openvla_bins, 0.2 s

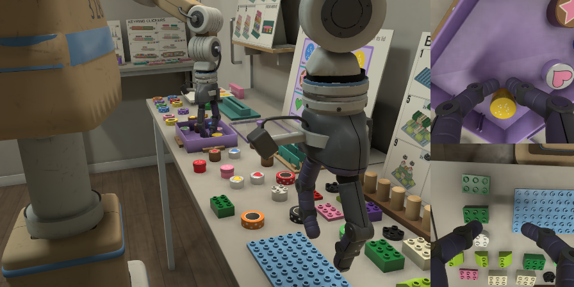R 120 105 426, 5 94 33, -26 -31 91, 43, tips 0 -30 146, 0 29 146. L -16 -25 1102, 5 94 33, 51 -31 80, 6, tips 0 12 146, 0 -11 147. Base. Camera 363, -5 -94 -33

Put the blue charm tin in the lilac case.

128 128 128 128 128 128 87 128 128 128 128 128 128 134 129 124 128 129 128 14 128 128 128 128 128 128 128 128 128
